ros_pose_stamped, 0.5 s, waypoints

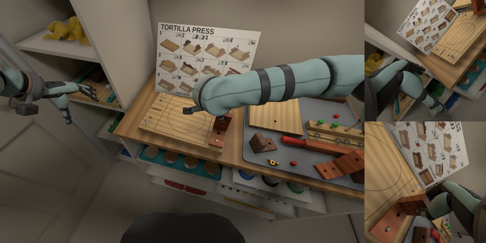R 456 -132 121, -9 -29 -95, 95 -32 1, 14, tips 13 26 104, 18 53 105, 4 54 105. L 431 301 181, 0 0 -100, -91 42 0, 81, tips 13 10 103, 18 -89 104, 3 -90 105. Base. Camera 145 2 500, 61 1 -79, 1 -100 0
right_pose: {position: {x: 0.4557, y: -0.1324, z: 0.1207}, orientation: {x: 0.802, y: 0.577, z: -0.123, w: 0.093}}
right_gripper: {position: 0.0144}
right_thumb: {thumb_x: 0.0126, thumb_y: 0.0264, thumb_z: 0.1039}
right_index: {index_x: 0.0177, index_y: 0.0532, index_z: 0.1048}
right_middle: {middle_x: 0.0037, middle_y: 0.0536, middle_z: 0.1049}
left_pose: {position: {x: 0.4313, y: 0.3007, z: 0.1814}, orientation: {x: 0.539, y: -0.843, z: 0.001, w: 0.001}}
left_gripper: {position: 0.0806}
left_thumb: {thumb_x: 0.0128, thumb_y: 0.0103, thumb_z: 0.1033}
left_index: {index_x: 0.0178, index_y: -0.0890, index_z: 0.1043}
left_middle: {middle_x: 0.0035, middle_y: -0.0895, middle_z: 0.1052}
base: {forward: 0.0000, left: 0.0000, turn_left: 0.000}

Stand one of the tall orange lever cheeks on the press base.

right_pose: {position: {x: 0.4557, y: -0.1324, z: 0.1087}, orientation: {x: 0.802, y: 0.577, z: -0.123, w: 0.093}}
right_gripper: {position: 0.0000}
right_thumb: {thumb_x: 0.0151, thumb_y: 0.0496, thumb_z: 0.0945}
right_index: {index_x: 0.0172, index_y: 0.0380, index_z: 0.0995}
right_middle: {middle_x: 0.0033, middle_y: 0.0452, middle_z: 0.1017}
left_pose: {position: {x: 0.4314, y: 0.2998, z: 0.1816}, orientation: {x: 0.538, y: -0.843, z: 0.002, w: 0.000}}
base: {forward: -0.0001, left: 0.0000, turn_left: 0.000}
